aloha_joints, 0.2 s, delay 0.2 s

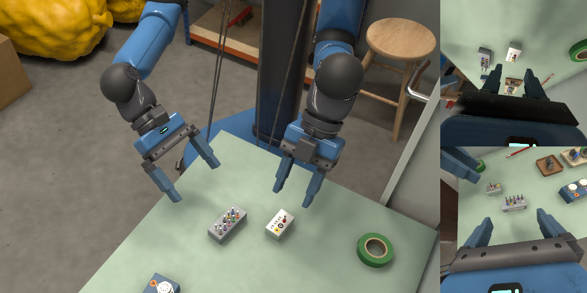R joints -23 32 67 45 -72 118, 608 167 83, 12 78 -62, 99 -15 0, 94. L joints 20 8 116 10 -95 -16, 542 342 94, 51 0 -86, 0 100 0, 48. Torso joints 672. Camera 976 480 744, -53 -37 -76, -55 84 -2
[0.349, 0.135, 2.025, 0.179, -1.650, -0.288, 0.51, -0.395, 0.557, 1.172, 0.786, -1.257, 2.054, 1.00, 0.672]

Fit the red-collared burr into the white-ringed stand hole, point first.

[0.358, 0.160, 2.095, 0.186, -1.748, -0.277, 0.53, -0.395, 0.558, 1.172, 0.785, -1.257, 2.054, 1.00, 0.672]
